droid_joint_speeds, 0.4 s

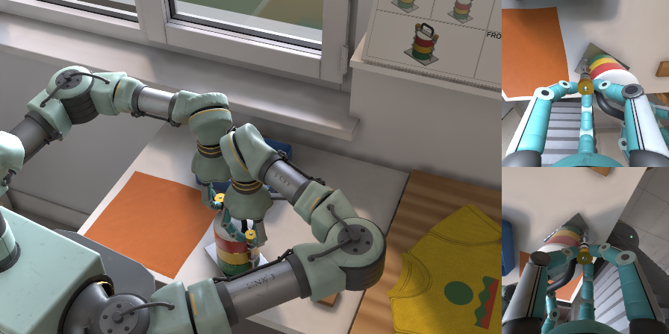R joints 98 47 -88 120 -120 115 39, 420 -204 157, 0 0 -100, -100 6 0, 20, tips 0 -20 146, 17 5 146, -11 12 145. L joints 99 -1 -91 81 -116 109 -11, 471 -96 157, 0 0 -100, 53 -85 0, 17, tips 0 21 146, 12 -12 146, -11 -3 145. Torso joints 267. Base. Camera -309 -677 1205, 60 38 -70, 50 -86 -4

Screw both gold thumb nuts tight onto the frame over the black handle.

[-0.05, -0.01, 0.07, 0.00, -0.05, 0.06, 0.48, 0.97, 0.000, 0.009, -0.006, -0.016, 0.002, -0.008, 0.006, -0.020, -0.009, 0.04, -0.01, -0.05, -0.01, 0.08, -0.05, -0.47, 0.99, 0.000, -0.004, -0.003, 0.000, 0.014, -0.004, 0.007, -0.004, -0.004, 0.000, 0.000, 0.000, 0.000]
